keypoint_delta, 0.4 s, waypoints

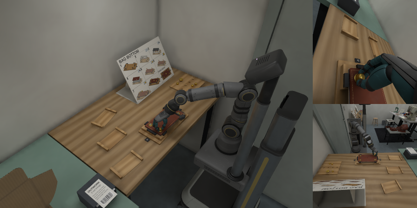R 31 950 911, 1 100 0, -98 1 -20, 9, tips 11 28 104, 20 51 106, 5 50 105. Base. Camera 1006, 1 65 76, 100 -1 0

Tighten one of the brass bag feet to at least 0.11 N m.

R500498499483501480511500519t504515495i498492497m500495498 B500500500
